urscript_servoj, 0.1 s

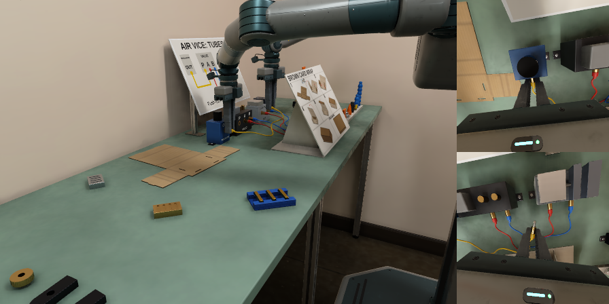R joints 93 29 -108 89 -87 73 -103, 658 -164 96, 0 0 -100, -32 -95 0, 12. L joints 88 17 -109 70 95 -72 51, 711 106 55, -2 1 -100, -2 -100 -1, 12. Torso joints 790. Base. Camera 121 1168 392, 46 -82 -33, -87 -49 -2
servoj([1.6214, 0.5140, -1.8932, 1.5529, -1.5199, 1.2718, -1.7962]) # right
rq_move(230) # right
servoj([1.5378, 0.3028, -1.8942, 1.2220, 1.6626, -1.2590, 0.8868]) # left
rq_move(230) # left
set_torso([0.790])
set_base([0.000, 0.000, 0.0000])

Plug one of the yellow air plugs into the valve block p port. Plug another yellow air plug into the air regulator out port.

servoj([1.6194, 0.5117, -1.8929, 1.5464, -1.5184, 1.2720, -1.8006]) # right
rq_move(254) # right
servoj([1.5313, 0.2896, -1.8883, 1.1790, 1.6587, -1.2555, 0.8608]) # left
rq_move(254) # left
set_base([0.000, 0.000, 0.0001])
